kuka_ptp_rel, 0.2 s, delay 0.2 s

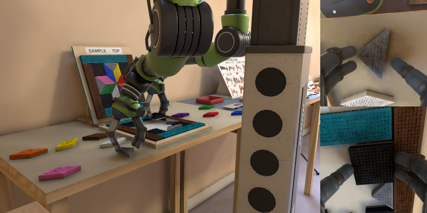R joints 16 -8 92 40 -88 84, 406 -244 38, 0 0 -100, -22 -98 0, 54, tips 0 -36 145, 12 35 147, -12 35 147. L joints -44 -19 99 -37 -96 -67, 282 118 23, 0 0 -100, 38 93 0, 46, tips 0 32 145, 12 -31 147, -12 -31 147. Torso joints 816. Base. Camera -226 751 303, 51 -84 -20, -85 -52 0

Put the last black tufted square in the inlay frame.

R: PTP_REL {A1 0.06, A2 0.07, A3 -0.20, A4 0.00, A5 0.06, A6 -0.12}
R: GRIP(39.5)
L: GRIP(44.2)
